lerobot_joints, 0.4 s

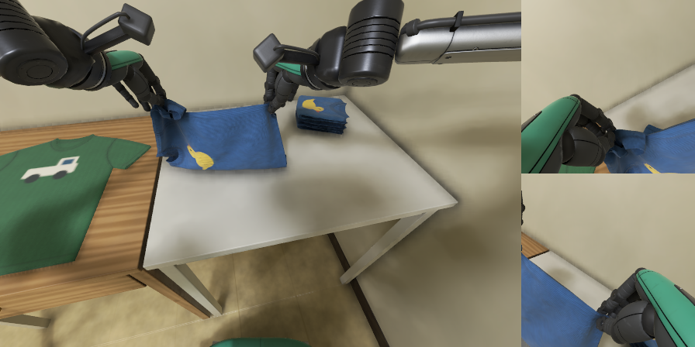R joints 133 45 -110 118 56 -47 79, 567 -22 204, 30 24 -92, 89 28 36, 0, tips 15 38 125, 22 50 125, 5 47 125, -12 47 122, -27 49 110. L joints 81 64 -50 127 48 -82 69, 554 203 209, 31 -14 -94, -94 -20 -28, 0, tips 18 -54 119, 22 -64 127, 4 -53 124, -12 -50 122, -28 -52 109. Torso joints 167. Base. Head 0 34. Camera 185 0 407, 68 0 -74, 0 -100 0
{"right_j1.pos": 133.2, "right_j2.pos": 44.5, "right_j3.pos": -110.3, "right_j4.pos": 118.3, "right_j5.pos": 55.7, "right_j6.pos": -46.5, "right_j7.pos": 78.7, "right_grip.pos": 0, "right_thumb_x.pos": 15.4, "right_thumb_y.pos": 37.6, "right_thumb_z.pos": 125.2, "right_index_x.pos": 21.7, "right_index_y.pos": 49.7, "right_index_z.pos": 125.5, "right_middle_x.pos": 4.5, "right_middle_y.pos": 47.0, "right_middle_z.pos": 125.5, "right_ring_x.pos": -12.4, "right_ring_y.pos": 47.3, "right_ring_z.pos": 122.0, "right_little_x.pos": -27.1, "right_little_y.pos": 49.3, "right_little_z.pos": 109.5, "left_j1.pos": 80.6, "left_j2.pos": 63.9, "left_j3.pos": -49.6, "left_j4.pos": 127.2, "left_j5.pos": 48.3, "left_j6.pos": -81.9, "left_j7.pos": 69.4, "left_grip.pos": 0, "left_thumb_x.pos": 18.0, "left_thumb_y.pos": -53.8, "left_thumb_z.pos": 118.9, "left_index_x.pos": 21.5, "left_index_y.pos": -63.8, "left_index_z.pos": 127.5, "left_middle_x.pos": 3.7, "left_middle_y.pos": -52.5, "left_middle_z.pos": 123.9, "left_ring_x.pos": -12.3, "left_ring_y.pos": -50.3, "left_ring_z.pos": 121.8, "left_little_x.pos": -28.0, "left_little_y.pos": -52.1, "left_little_z.pos": 109.1, "t1.pos": 166.9, "forward.pos": 0.0, "left.pos": 0.0, "turn_left.pos": 0.0, "pan.pos": 0.0, "tilt.pos": 34.5}

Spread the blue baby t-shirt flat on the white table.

{"right_j1.pos": 132.8, "right_j2.pos": 47.8, "right_j3.pos": -113.0, "right_j4.pos": 123.8, "right_j5.pos": 55.9, "right_j6.pos": -45.6, "right_j7.pos": 78.3, "right_grip.pos": 0, "right_thumb_x.pos": 17.8, "right_thumb_y.pos": 60.0, "right_thumb_z.pos": 116.4, "right_index_x.pos": 19.9, "right_index_y.pos": 37.5, "right_index_z.pos": 120.5, "right_middle_x.pos": 4.9, "right_middle_y.pos": 41.5, "right_middle_z.pos": 122.9, "right_ring_x.pos": -12.4, "right_ring_y.pos": 47.7, "right_ring_z.pos": 122.0, "right_little_x.pos": -27.1, "right_little_y.pos": 49.7, "right_little_z.pos": 109.5, "left_j1.pos": 75.7, "left_j2.pos": 69.1, "left_j3.pos": -48.8, "left_j4.pos": 132.1, "left_j5.pos": 53.7, "left_j6.pos": -77.9, "left_j7.pos": 70.2, "left_grip.pos": 0, "left_thumb_x.pos": 19.9, "left_thumb_y.pos": -77.1, "left_thumb_z.pos": 103.8, "left_index_x.pos": 19.5, "left_index_y.pos": -33.0, "left_index_z.pos": 114.0, "left_middle_x.pos": 4.6, "left_middle_y.pos": -44.9, "left_middle_z.pos": 119.7, "left_ring_x.pos": -12.3, "left_ring_y.pos": -50.3, "left_ring_z.pos": 121.8, "left_little_x.pos": -28.0, "left_little_y.pos": -52.1, "left_little_z.pos": 109.1, "t1.pos": 166.3, "forward.pos": 0.0, "left.pos": 0.0, "turn_left.pos": 0.0, "pan.pos": -0.1, "tilt.pos": 34.5}
